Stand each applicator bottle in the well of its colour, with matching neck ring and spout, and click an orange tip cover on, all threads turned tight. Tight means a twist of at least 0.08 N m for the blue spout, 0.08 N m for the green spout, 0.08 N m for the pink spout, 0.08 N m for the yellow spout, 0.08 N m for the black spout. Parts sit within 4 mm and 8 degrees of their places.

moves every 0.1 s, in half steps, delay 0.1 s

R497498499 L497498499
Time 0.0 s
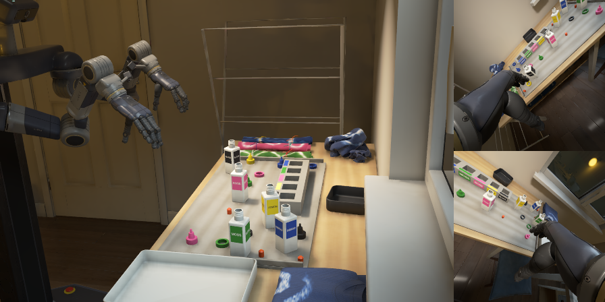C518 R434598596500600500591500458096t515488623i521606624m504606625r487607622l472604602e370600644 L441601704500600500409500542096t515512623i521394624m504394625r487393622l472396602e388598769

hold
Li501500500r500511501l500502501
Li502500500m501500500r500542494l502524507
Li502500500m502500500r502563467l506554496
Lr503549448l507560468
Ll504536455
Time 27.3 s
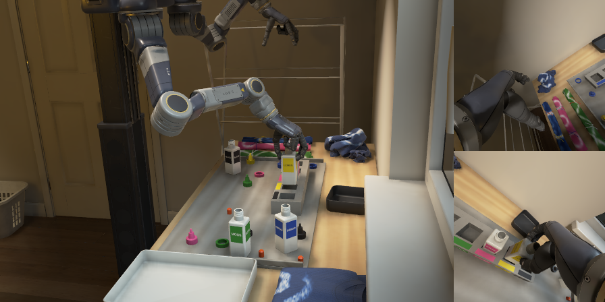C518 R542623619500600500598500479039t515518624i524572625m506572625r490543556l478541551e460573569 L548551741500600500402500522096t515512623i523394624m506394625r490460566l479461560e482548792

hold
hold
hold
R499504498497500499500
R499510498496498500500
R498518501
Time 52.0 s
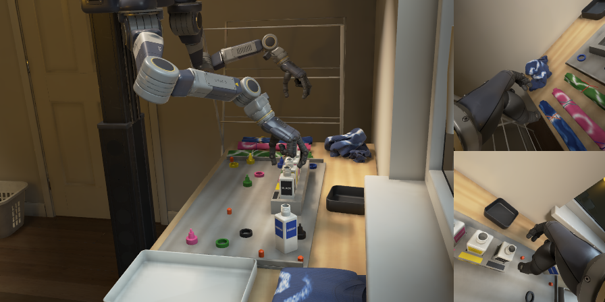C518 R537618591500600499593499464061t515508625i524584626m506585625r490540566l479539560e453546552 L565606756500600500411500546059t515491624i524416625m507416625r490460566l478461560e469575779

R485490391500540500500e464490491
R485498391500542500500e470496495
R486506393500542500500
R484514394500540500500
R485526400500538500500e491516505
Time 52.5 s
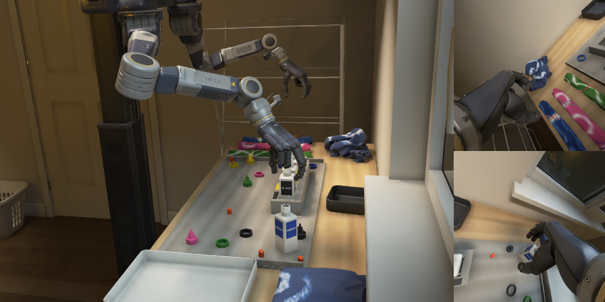C518 R534615561500600500572500431061t515508625i524584626m506585625r490540566l479539560e443544550 L565606756500600500411500546059t515491624i524416625m507416625r490460566l478461560e469575779

R486540411500534500500e501518506
R490546436500524500500e506524508
R493544468499512498500e506524508
R497532490497504499500
hold
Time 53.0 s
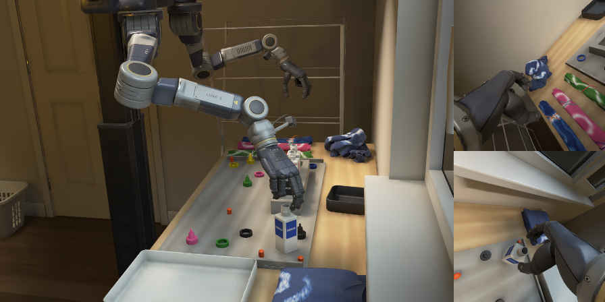C518 R531625541500600501552501415061t515508625i524584626m506585625r490540566l479539560e442549551 L565606756500600500411500546059t515491624i524416625m507416625r490460566l478461560e469575779

hold
hold
R498500501
hold
hold
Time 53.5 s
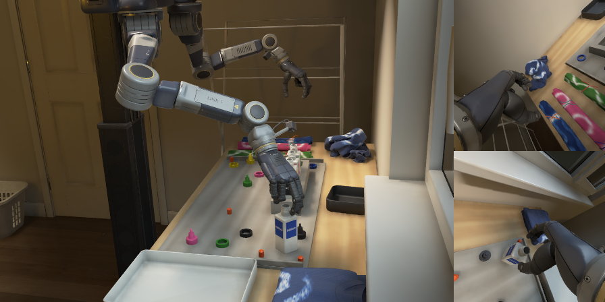C518 R531628541500600499551500414061t515508625i524584626m506585625r490540566l479539560e443550552 L565606756500600500411500546059t515491624i524416625m507416625r490460566l478461560e469575779

R498498501
hold
hold
hold
R499498503
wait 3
R498520501502502499500t500504500i500495500m500495500
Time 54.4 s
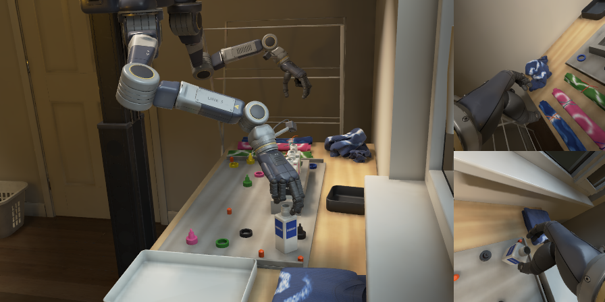C518 R531628541500600499551500414061t515508625i524584626m506585625r490540566l479539560e443550552 L565606756500600500411500546059t515491624i524416625m507416625r490460566l478461560e469575779

R498538501
R498538501t500504500i500495500m500495500
R498532501t500504500i500495500m500495500
R498522501t500504500i500495500m500495500
R496512502t500504500i500495500m500495500
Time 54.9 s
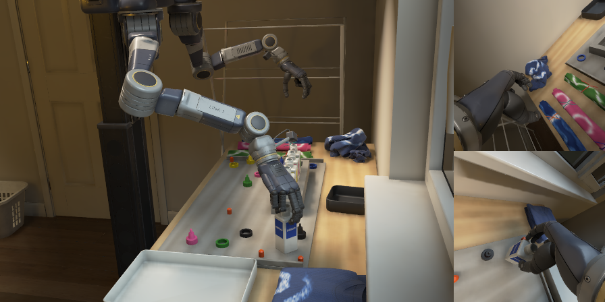C518 R531636541500600500551500414050t515513625i524578626m506578625r490540566l479539560e444555554 L565606756500600500411500546059t515491624i524416625m507416625r490460566l478461560e469575779

Rt500504500i500494500m500495500
R497500499t500504500i500494500m500495500
Rt500501500i500499500m500499500
Rt500508499i500498499m500498499r500500499l500500499
Rt501515497i499494498m500495498r500500497l500500497
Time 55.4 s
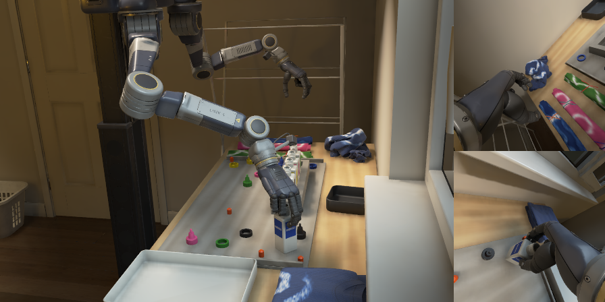C518 R531637541500600500551500414042t515516625i524572626m506572626r490540566l479539560e444556554 L565606756500600500411500546059t515491624i524416625m507416625r490460566l478461560e469575779

R498496501t501519496i499491498m500492497
R498478501r500500497l501500497e503482492
R498454505i499490498m500490497r500500497
R501426524500496500500l501501498
R506406546500492500500r500500497l500501498e499458485
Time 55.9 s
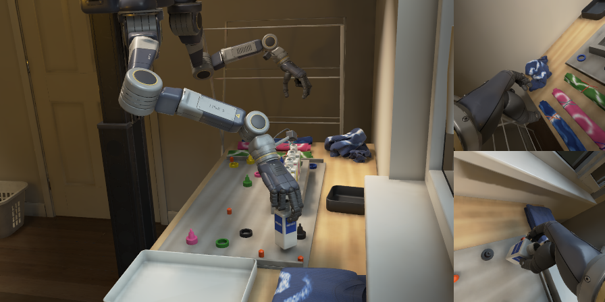C518 R531633541500600500551500414039t515518624i524572625m506572625r490540562l479539556e444553553 L565606756500600500411500546059t515491624i524416625m507416625r490460566l478461560e469575779

R511408571500486500500e513456486
R515418591501484502500t501518497m500491498r500501497l500500498e524464490
R517428604501482502500e537474497
R519438607500480500500l500501498e544482502
R519448612500480500500r500501498e555484506
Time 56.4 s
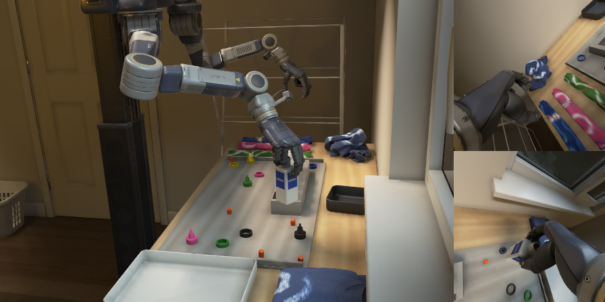C518 R534611559500600500560500420039t515518624i524572625m506572625r490541558l479540553e447543550 L565606756500600500411500546059t515491624i524416625m507416625r490460566l478461560e469575779

R518454614502480499500e565486512
R516458615502478499500e571490520
R519462616500478500500r499502499l500501499e576496526
R520468618501478502500e583496534
R519472621501480502500e586494541
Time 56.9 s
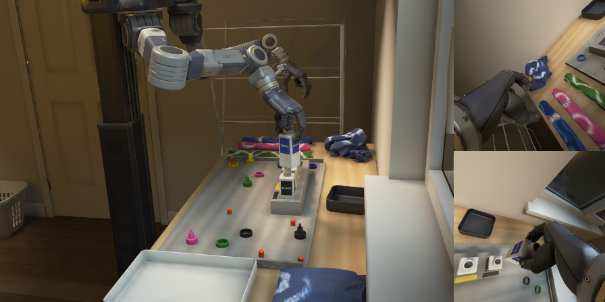C518 R540597593500600500576500435039t515518624i524572625m507572625r490542556l478542551e465540554 L565606756500600500411500546059t515491624i524416625m507416625r490460566l478461560e469575779

R519476621500480500500e585496548
R518480619500478500500e583496556
R518482619502478499500e578496565
R519486621502478499500e575496572
R519494621500478500500e570500579
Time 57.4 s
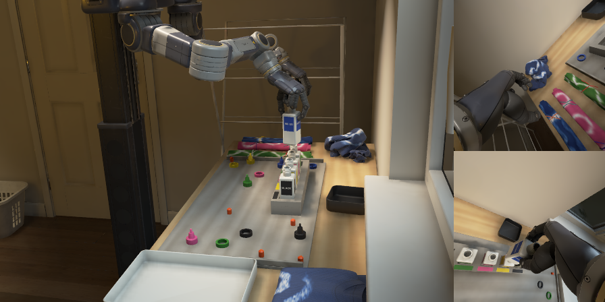C518 R546591627500600500587500452039t515518624i524572625m507572625r490543555l478542551e488539568 L565606756500600500411500546059t515491624i524416625m507416625r490460566l478461560e469575779

R519502621500478500500e562500583
R518514619502478499500e553504585
R515530613502480499500e541516585
R512560595502482499500e527528574
R510588571501486497500e514538562
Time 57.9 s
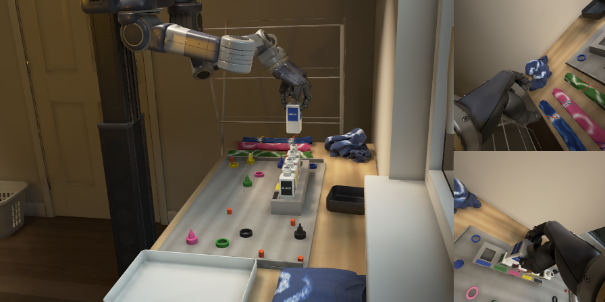C518 R552594660499600500595501470039t515518624i524572625m507572625r490543555l478542551e505540592 L565606756500600500411500546059t515491624i524416625m507416625r490460566l478461560e469575779

R506604542501492497500
R501608520502496499500
R498588505
R497558499e492526511
R498528496t502518497m499491497e498506505
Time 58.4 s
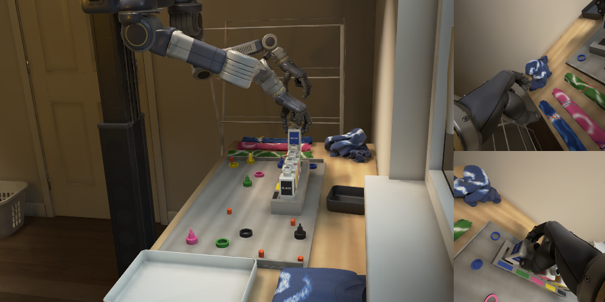C518 R554620672499600500597501478039t515518624i524572625m507572625r490543555l478542551e505552604 L565606756500600500411500546059t515491624i524416625m507416625r490460566l478461560e469575779

R498508496
hold
hold
hold
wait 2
R496498497
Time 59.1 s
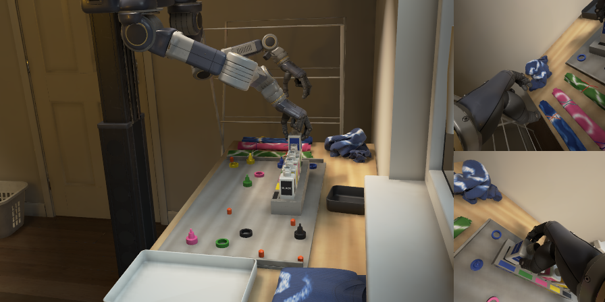C518 R554624672500600501597500478039t516518624i524572625m506571625r490543555l478542551e504553604 L565606756500600500411500546059t515491624i524416625m507416625r490460566l478461560e469575779

hold
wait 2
R501498497500496500500
R504500498500494500500
R502504499500496500500
R499510498500498500500
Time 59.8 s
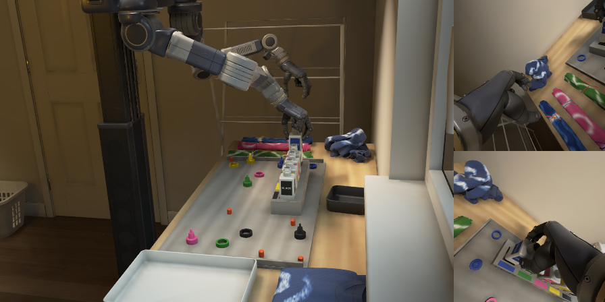C518 R555624672500600501598501480039t516518624i524572625m506571625r490543555l478542551e504553604 L565606756500600500411500546059t515491624i524416625m507416625r490460566l478461560e469575779

R497516499
R497522499
R497528499
R497530499
R497530499
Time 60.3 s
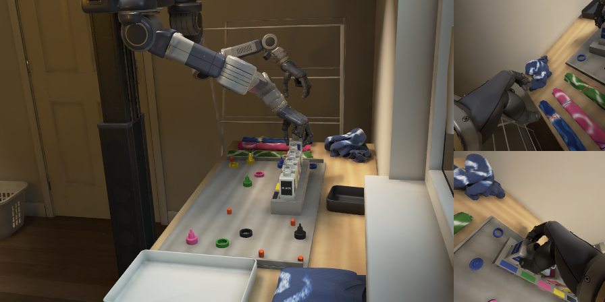C518 R555630672499600500598501481039t516518624i524572625m506571625r490543555l478542551e503556605 L565606756500600500411500546059t515491624i524416625m507416625r490460566l478461560e469575779

R498526496
R496514497t500519496
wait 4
Rt500509499i500496500m500496499
Rt500501500i500499500m500499500
R499498498t500498500i500501500m500501500
Rt500498500i500503500m500503500
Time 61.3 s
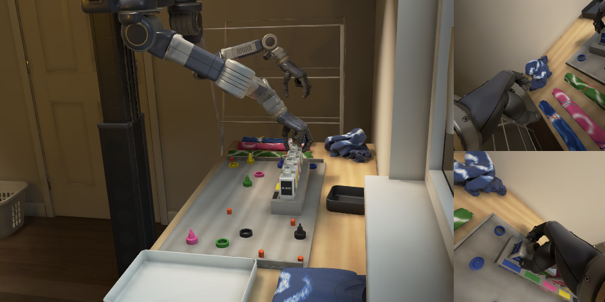C518 R554634672499600500598501481041t516516625i524572626m506572625r490543555l478542551e502558606 L565606756500600500411500546059t515491624i524416625m507416625r490460566l478461560e469575779

Rt500497500i500504500m500504500
Rt500496500i500506500m500507500r500499502l500499501
Ri500505500r501496504l501497503
Rt499500500r500499505l500498504
Rr500499503l501499506
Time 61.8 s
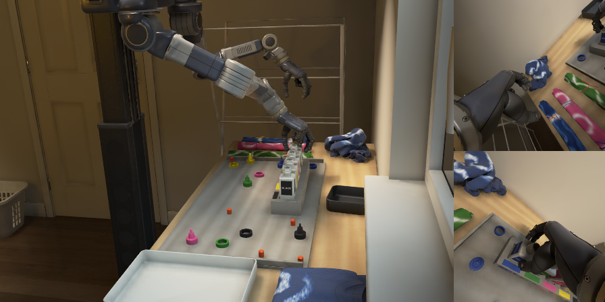C518 R555635672499600500598501481053t516512625i524579626m506580625r490541558l478540553e502558606 L565606756500600500411500546059t515491624i524416625m507416625r490460566l478461560e469575779

Ri500501500r500501505
Rt500501500l501499504
Rl500500502e505492502
R496488497r500500502
R497470499l500500501
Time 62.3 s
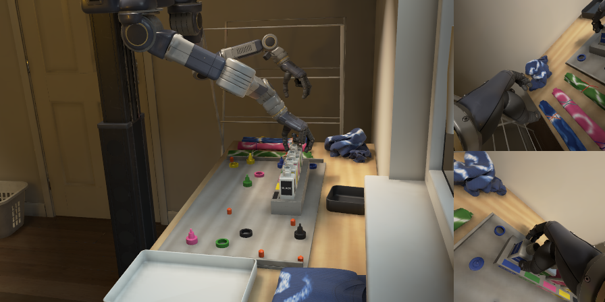C518 R555634672499600500598501481052t515513625i524580625m506580625r490541564l479539559e503558606 L565606756500600500411500546059t515491624i524416625m507416625r490460566l478461560e469575779

R497458499r500499501
R498454496r500499501
R497464499
R497484499
hold
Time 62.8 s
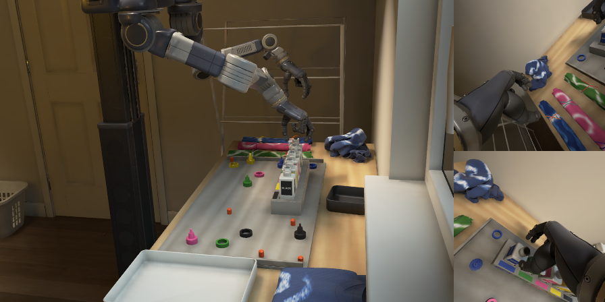C518 R555625672500600501598501481052t515513625i524580625m506580625r490540566l478539560e504554604 L565606756500600500411500546059t515491624i524416625m507416625r490460566l478461560e469575779

hold
hold
R488484499500502500500t500501500i500499500m500499500
R476470501500506500500e505486497
R449470501500512500500e504490500
R421482504500518500500e498506505
